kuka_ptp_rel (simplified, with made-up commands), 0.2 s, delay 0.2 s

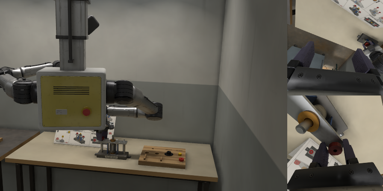R joints 57 38 -85 121 59 -90 34, 376 -124 121, 0 0 -100, -74 67 0, 38. L joints 92 38 -81 108 95 -100 71, 489 149 384, 0 0 -100, 0 -100 0, 94. Torso joints 483. Base. Camera -1367 -161 760, 97 -12 -20, -12 -99 3

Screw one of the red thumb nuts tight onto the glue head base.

R: PTP_REL {A1 2.68, A2 -0.04, A3 -3.23, A4 0.00, A5 0.98, A6 2.11, A7 -22.14}
